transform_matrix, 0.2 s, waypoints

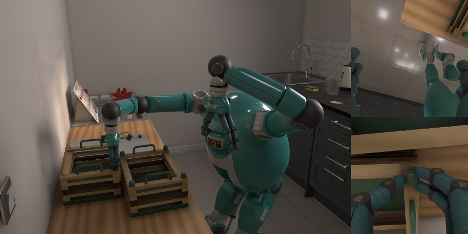R 611 -113 957, 2 2 -100, 29 96 3, 13, tips 0 -14 145, 12 16 147, -12 16 147. L 399 313 1169, 0 0 -100, 0 -100 0, 126, tips 0 75 145, 12 -74 147, -12 -74 147. Base. Camera 1004 1049 1552, -49 -81 -31, -85 52 -2
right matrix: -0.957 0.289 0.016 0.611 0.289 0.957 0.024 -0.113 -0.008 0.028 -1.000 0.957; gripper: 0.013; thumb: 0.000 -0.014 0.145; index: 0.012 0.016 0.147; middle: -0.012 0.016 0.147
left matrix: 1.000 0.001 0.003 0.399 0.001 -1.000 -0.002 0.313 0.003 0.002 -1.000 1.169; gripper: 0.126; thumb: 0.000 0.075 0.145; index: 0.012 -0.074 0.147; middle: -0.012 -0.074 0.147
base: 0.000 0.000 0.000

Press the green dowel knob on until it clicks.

right matrix: -0.957 0.289 0.017 0.611 0.289 0.957 0.025 -0.113 -0.009 0.029 -1.000 0.959; gripper: 0.012; index: 0.012 0.016 0.146; middle: -0.012 0.017 0.146
left matrix: 1.000 0.001 0.002 0.399 0.001 -1.000 -0.002 0.313 0.002 0.002 -1.000 1.169
